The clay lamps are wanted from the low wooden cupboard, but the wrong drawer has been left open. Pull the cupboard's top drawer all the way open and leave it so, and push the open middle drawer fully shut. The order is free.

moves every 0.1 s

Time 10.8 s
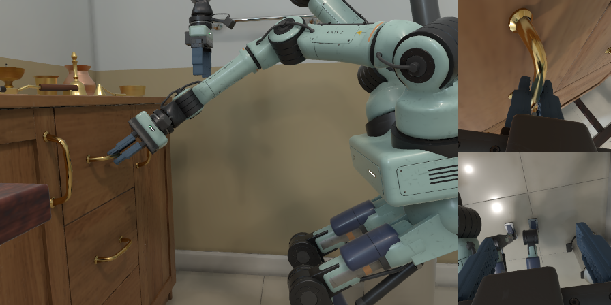C508 R481480517500600500516500599094e556419518 L429532462423555466561579491013e538464469

R503497519
R501498509
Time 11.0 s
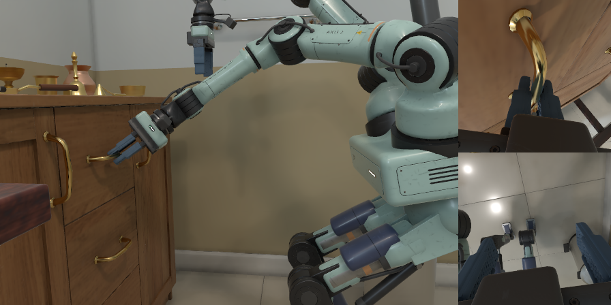C508 R482479521500600500516500599094e557419519 L429532462423555466561579491013e538464469

hold
hold
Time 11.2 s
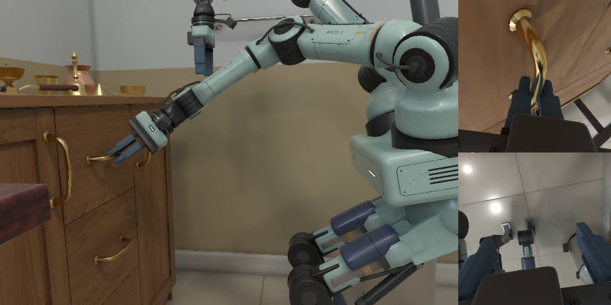C508 R482479522500600500516500599094e557419519 L429532462423555466561579491013e538464469

hold
hold
Le497497496
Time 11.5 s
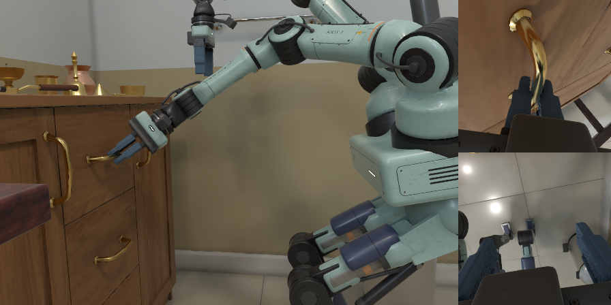C508 R482479522500600500516500599094e557419519 L429532462423555466561579491013e538464469

Le494494493
Le491491489
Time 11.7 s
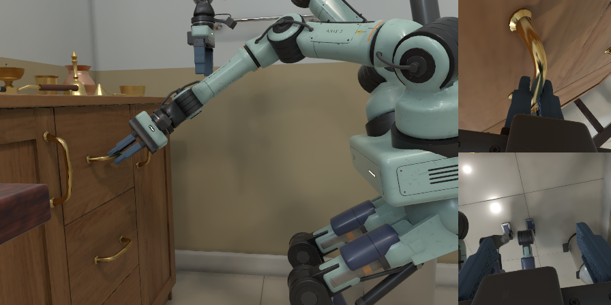C508 R482479522500600500516500599094e557419519 L429532462423555466561579491013e537463468

Le490490487
Le488490485
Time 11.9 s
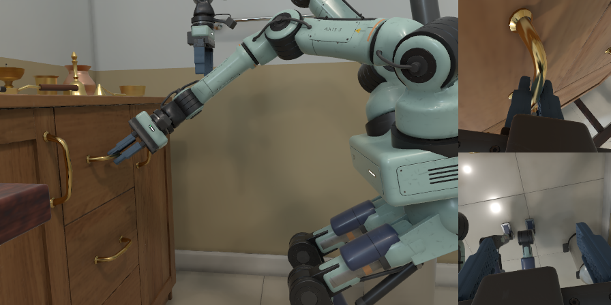C508 R482479522500600500516500599094e557419519 L429532462423555466561579491013e536461466

Le487490483
Le486491482
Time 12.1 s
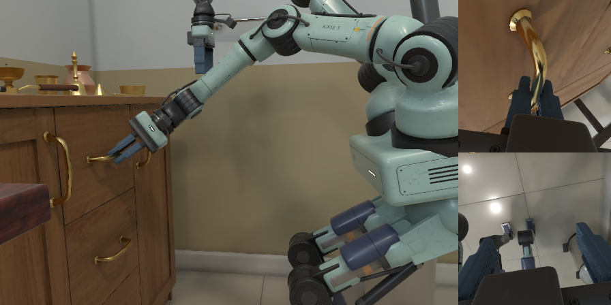C508 R482479522500600500516500599094e557419519 L429532462423555466561579491013e534459464

L501501499e487491482
L508501498e496489490
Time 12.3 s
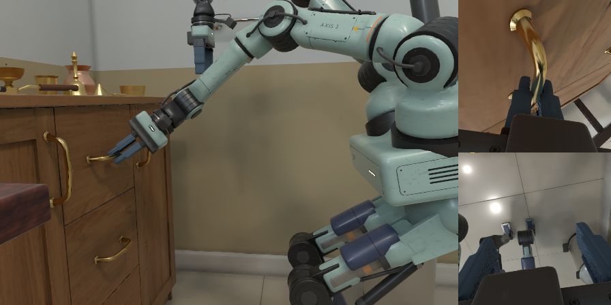C508 R482479522500600500516500599094e557419519 L429532462423555466561579491013e531457461

L519501496e507485501
L536501493
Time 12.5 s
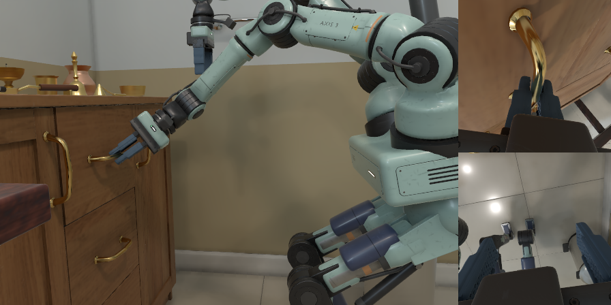C508 R482479522500600500516500599094e557419519 L430532462423554467560579489012e531456460

L552501491
L564501489
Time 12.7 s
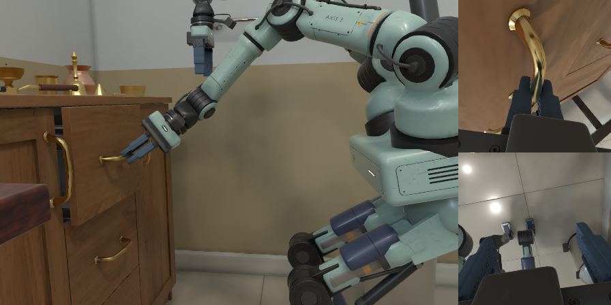C508 R482479522500600500516500599094e557419519 L439532460423554467560579489012e536451463

L567502488
L567502488
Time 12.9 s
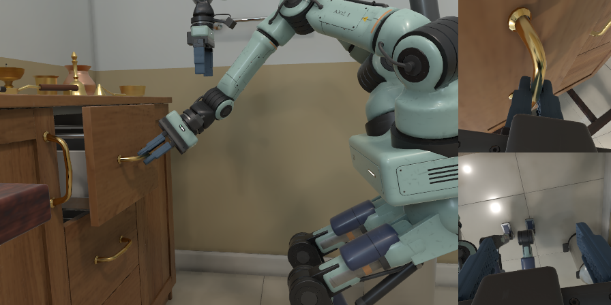C508 R482479522500600500516500599094e557419519 L450532459423554467560579489012e544447467

L567502488
L568502488
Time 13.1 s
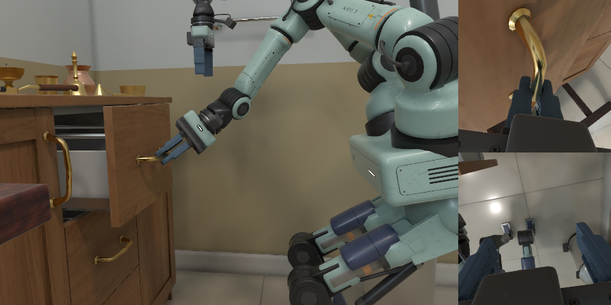C508 R482479522500600500516500599094e557419519 L461532457423554467560579489012e552443471

L567502488
L567502488
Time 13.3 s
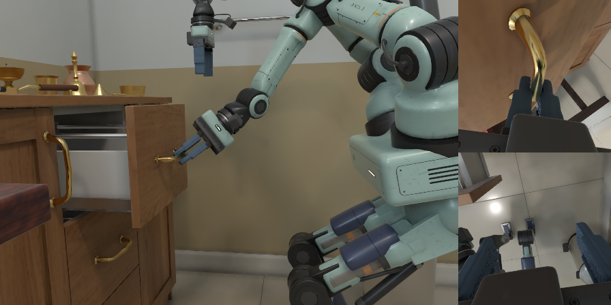C508 R482479522500600500516500599094e557419519 L472532455423554467560579489012e560441474

L567502488
L567502488
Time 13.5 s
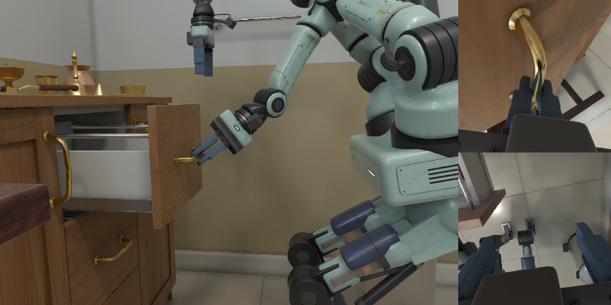C508 R482479522500600500516500599094e557419519 L483532453423554467560579489012e567438475

L567502489e541487502
L560502490e538489501
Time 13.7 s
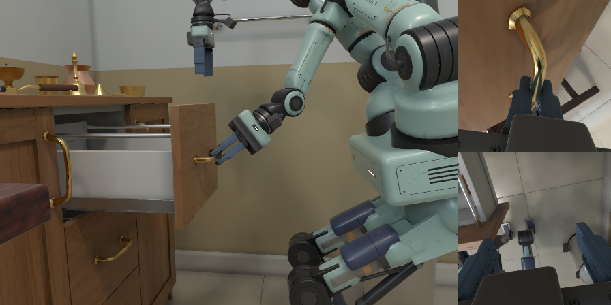C508 R482479522500600500516500599094e557419519 L494532452423554467560579489012e574436475

L551502491
L539502493e518490495
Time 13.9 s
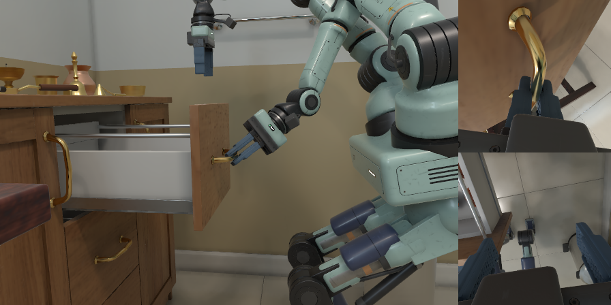C508 R482479522500600500516500599094e557419519 L502532450423554467560579489012e580434476

L531502495e506489492
L526502496e502489492
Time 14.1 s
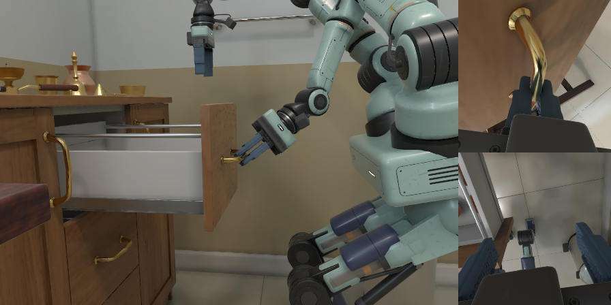C508 R482479522500600500516500599094e557419519 L506532450423554467560579489012e582433475

L524502496e499490493
L518502497e499493495
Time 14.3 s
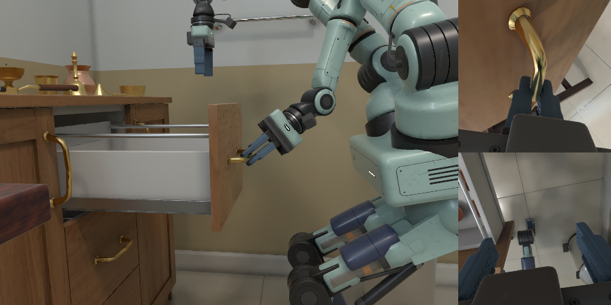C508 R482479522500600500516500599094e557419519 L509532449423554467560579489012e582431473

L512502498
hold
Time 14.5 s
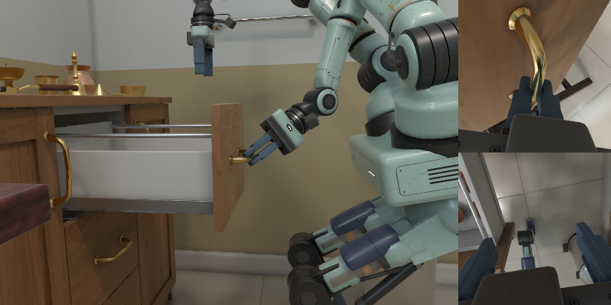C508 R482479522500600500516500599094e557419519 L510532449422553467560580489012e582430473

R501500500
hold
L507502499501499498521
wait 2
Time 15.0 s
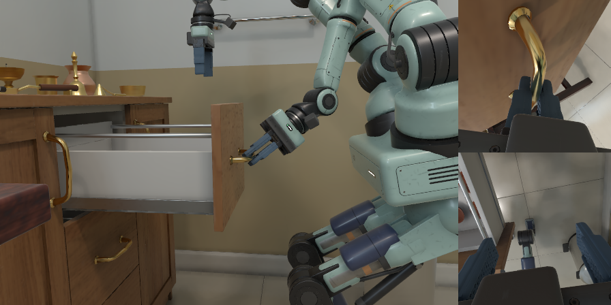C508 R482479522500600500516500599094e557419519 L510532449422554467560580489012e581430473

hold
hold
hold
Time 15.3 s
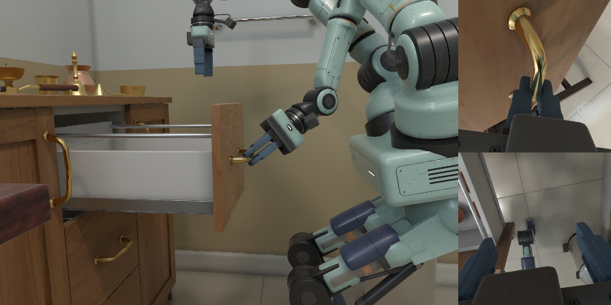C508 R482479522500600500516500599094e557419519 L511533449423554467560579489023e582430473

hold
hold
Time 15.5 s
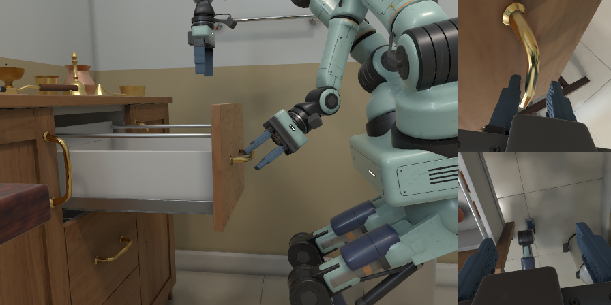C508 R482479522500600500516500599094e557419519 L512532449423555467561579490033e582430472

hold
Le489497496
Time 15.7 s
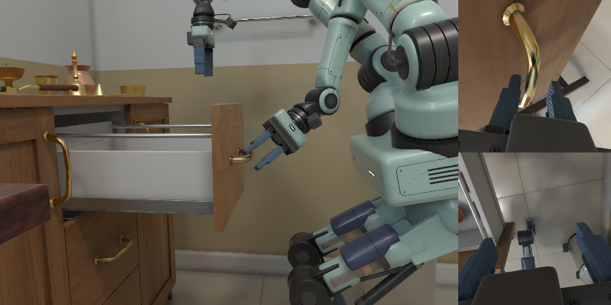C508 R482479522500600500516500599094e557419519 L512532449424555466561579490033e582430472

Le477493490
Le467491485
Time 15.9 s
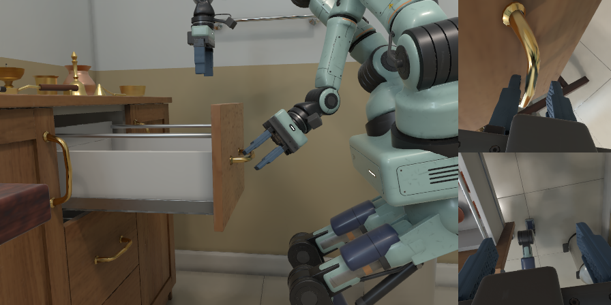C508 R482479522500600500516500599094e557419519 L512532449424555466561579490033e579429471

Le464492483
L504497502e474491484
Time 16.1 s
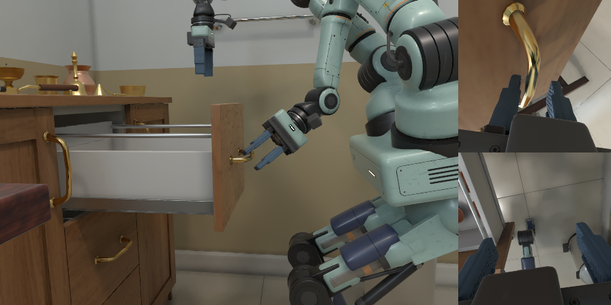C508 R482479522500600500516500599094e557419519 L512533449424555466561579490033e573427468

L511491505e492489486
L519484507500500499500
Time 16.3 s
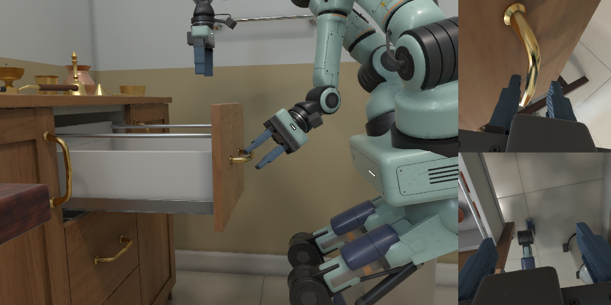C508 R482479522500600500516500599094e557419519 L513532449424555466561579490033e570425465

L525478507499500497500
L529473503499500493500
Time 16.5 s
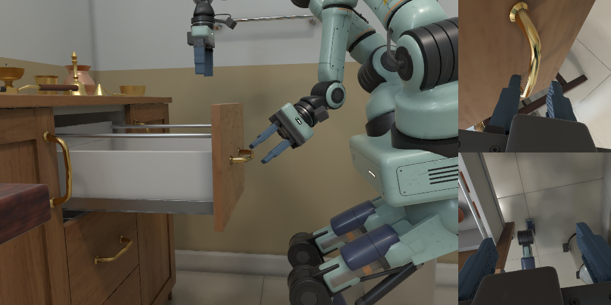C508 R482479522500600500516500599094e557419519 L517528451424556466562578490033e572421462

L531469496498500488500
L530470492497500486522
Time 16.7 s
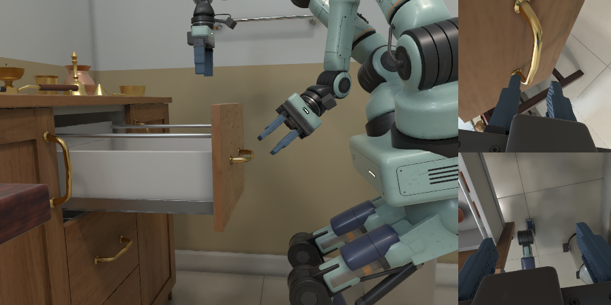C508 R482479522500600500516500599094e557419519 L522523451428560466566574490033e574415455

L525474490497500487500
L518482493498500490500
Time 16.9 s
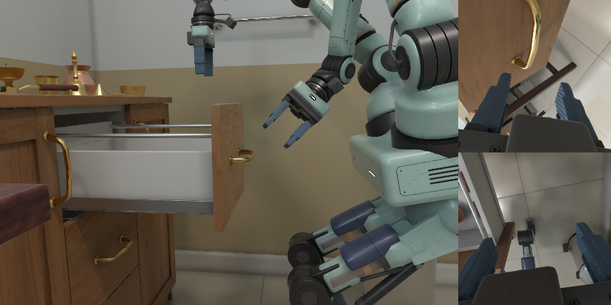C508 R482479522500600500516500599094e557419519 L527518449433565465572568488055e574409444

hold
hold
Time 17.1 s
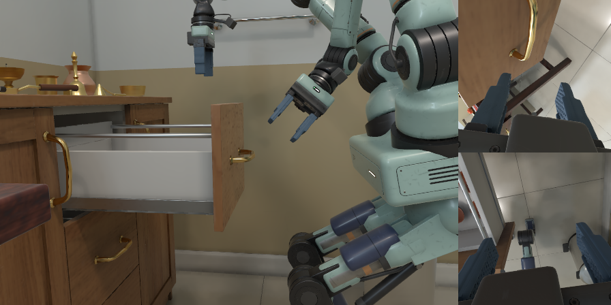C508 R482479522500600500516500599094e557419519 L530515448436568465576564488055e573407439

hold
L500500500
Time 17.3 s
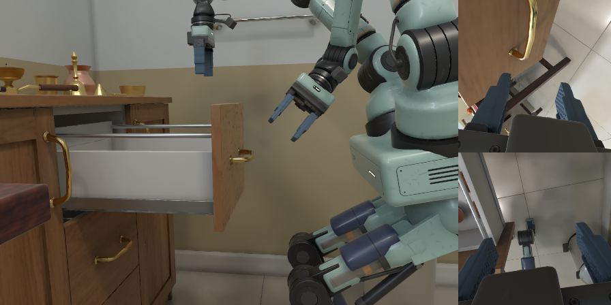C508 R482479522500600500516500599094e557419519 L530515448436568465576564488055e573407439

hold
hold
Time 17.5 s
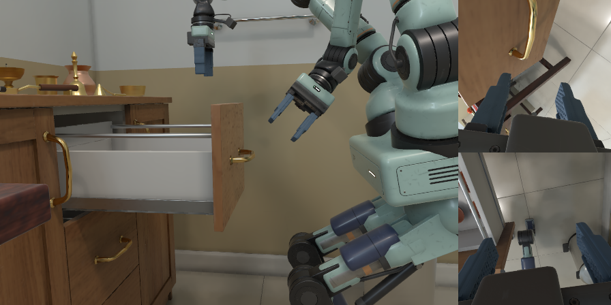C508 R482479522500600500516500599094e557419519 L530515448436568464576564488055e573407439

hold
hold
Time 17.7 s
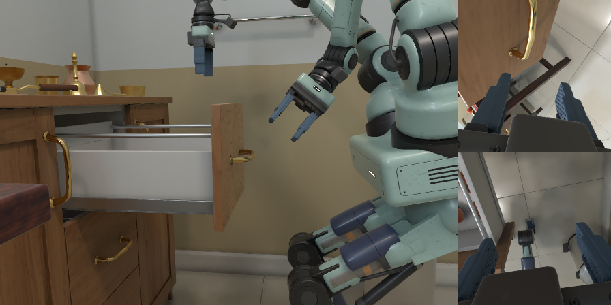C508 R482479522500600500516500599094e557419519 L530515448436568464576564488055e573407439

hold
hold
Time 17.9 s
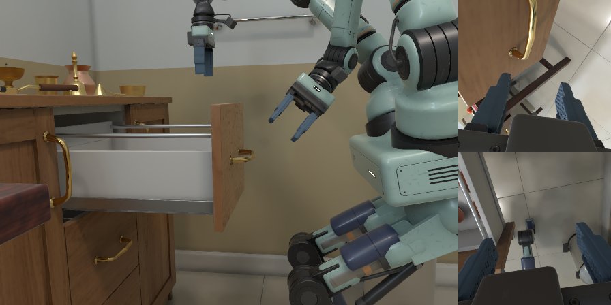C508 R482479522500600500516500599094e557419519 L530515448436568464576564488055e573407439

hold
hold
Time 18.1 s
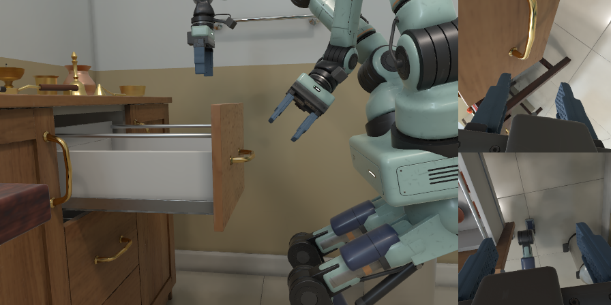C508 R482479522500600500516500599094e557419519 L530515448436568464576564488055e573407439

done
